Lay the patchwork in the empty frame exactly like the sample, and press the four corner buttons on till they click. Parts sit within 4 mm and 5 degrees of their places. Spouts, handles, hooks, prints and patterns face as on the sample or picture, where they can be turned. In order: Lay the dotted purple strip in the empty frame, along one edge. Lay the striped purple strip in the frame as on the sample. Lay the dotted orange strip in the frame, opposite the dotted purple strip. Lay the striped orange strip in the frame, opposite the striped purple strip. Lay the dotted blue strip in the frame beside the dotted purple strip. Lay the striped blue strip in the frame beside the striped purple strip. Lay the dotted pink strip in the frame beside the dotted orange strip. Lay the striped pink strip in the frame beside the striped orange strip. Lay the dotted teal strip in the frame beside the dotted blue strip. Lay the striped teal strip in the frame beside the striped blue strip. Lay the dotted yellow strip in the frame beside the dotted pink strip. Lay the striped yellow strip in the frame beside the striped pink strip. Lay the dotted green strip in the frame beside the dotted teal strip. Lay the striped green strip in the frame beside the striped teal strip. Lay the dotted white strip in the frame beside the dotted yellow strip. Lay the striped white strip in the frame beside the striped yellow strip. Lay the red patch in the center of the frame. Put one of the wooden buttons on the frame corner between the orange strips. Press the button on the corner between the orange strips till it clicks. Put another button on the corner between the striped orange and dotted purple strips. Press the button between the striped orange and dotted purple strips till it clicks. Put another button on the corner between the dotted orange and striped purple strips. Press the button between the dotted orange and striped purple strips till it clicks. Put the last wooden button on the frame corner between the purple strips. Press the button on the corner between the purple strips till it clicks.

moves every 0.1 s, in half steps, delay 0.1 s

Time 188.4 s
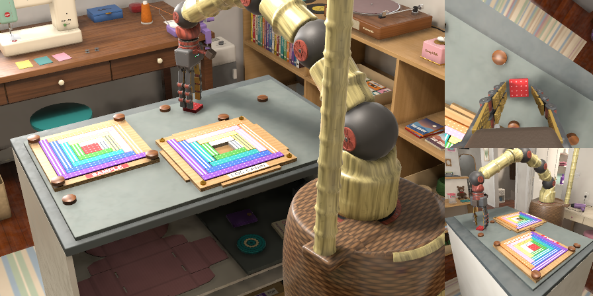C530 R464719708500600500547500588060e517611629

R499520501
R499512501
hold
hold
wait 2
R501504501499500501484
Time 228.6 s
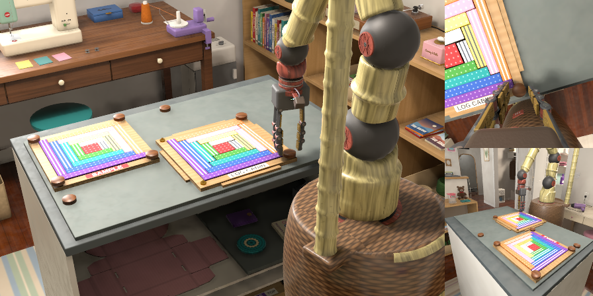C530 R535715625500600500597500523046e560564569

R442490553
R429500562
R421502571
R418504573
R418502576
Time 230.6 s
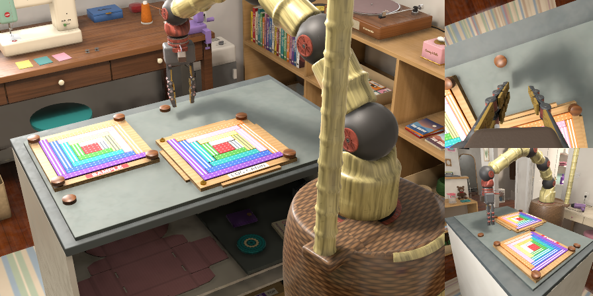C530 R455711696501600499597500523046e514605621

R442524553
R457530539
R474532525
R487526512
R497518506
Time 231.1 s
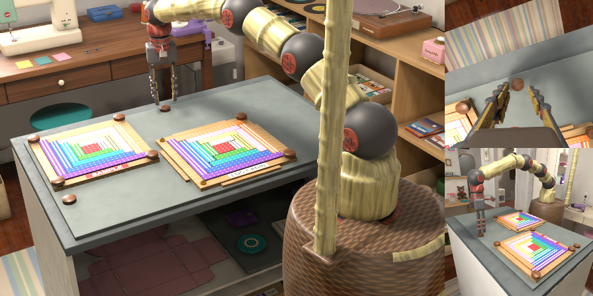C530 R442717708501600499597500523046e505626629

hold
hold
hold
R500502500
hold
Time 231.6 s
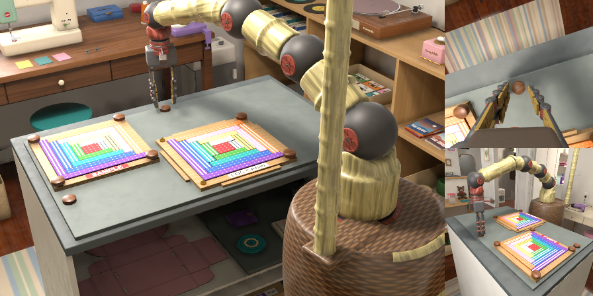C530 R441719708500600500597500523046e505627630

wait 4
R501502501
hold
hold
R500502500
R500504500
R500514500
R499524499
R499528499
R499520501
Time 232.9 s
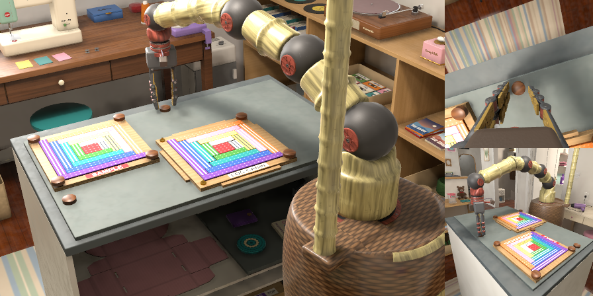C530 R441721708500600500597500523046e505628630

R501512501
hold
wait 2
R500502500500500500478
hold
hold
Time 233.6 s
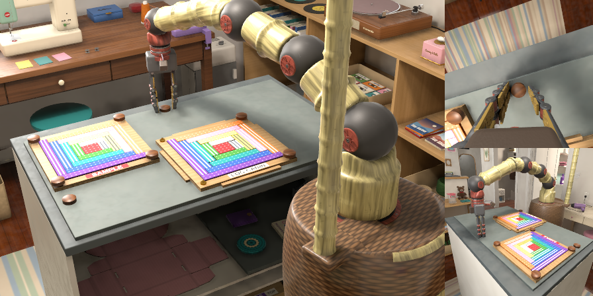C530 R441723708500600500597500523046e504629630

hold
hold
hold
hold
hold
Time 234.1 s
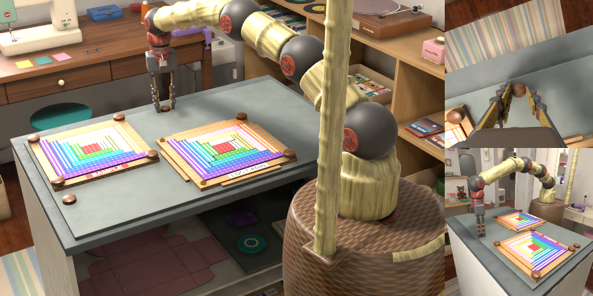C530 R441723708500600500597500523034e504628630

hold
hold
R500492500
R500472494
R502456479
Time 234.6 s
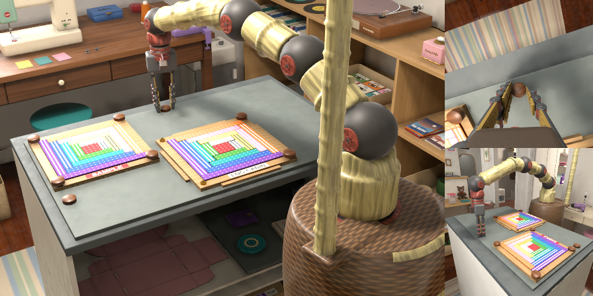C530 R441723708500600500597500523034e504628630

R504454458
R504462435499500499500
R506468417
R508480401
R508490393
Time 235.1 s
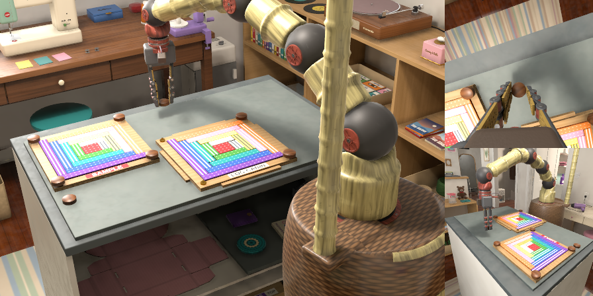C530 R442712695500600500597500523034e507611621

R508498390
R508502390
R506502394
R506502400
R504508415
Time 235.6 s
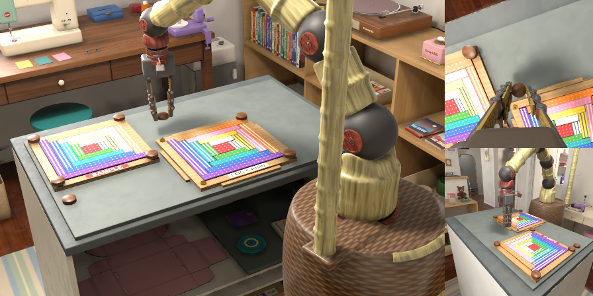C530 R444711667500600500597500523034e511593604

R506520434
R504526458
R502528479
R500522494
hold
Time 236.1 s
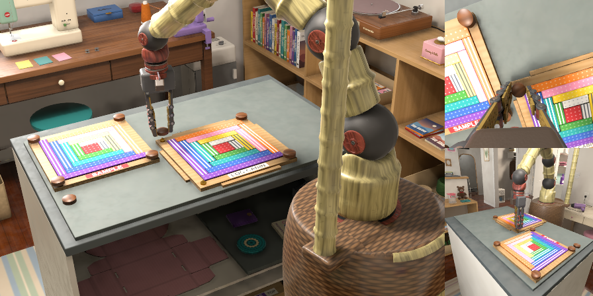C530 R445714651501600500597499523034e512589596

hold
R500502503
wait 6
R500504503
hold
hold
R499508504
R497512506
R497516506
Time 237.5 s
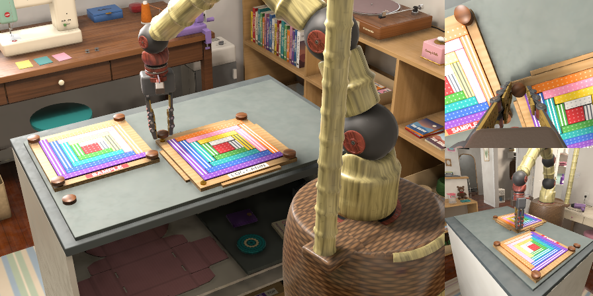C530 R445716651500600500597500523034e511589597

R499514504
R500514503
R500516503
hold
hold
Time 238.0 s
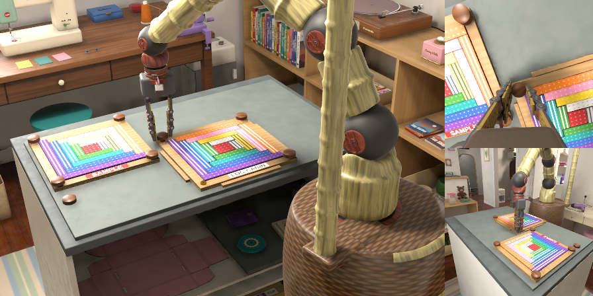C530 R445717651500600500597500523034e510591597

R501508501
R501502501
R503500500
R501500499
R500504500
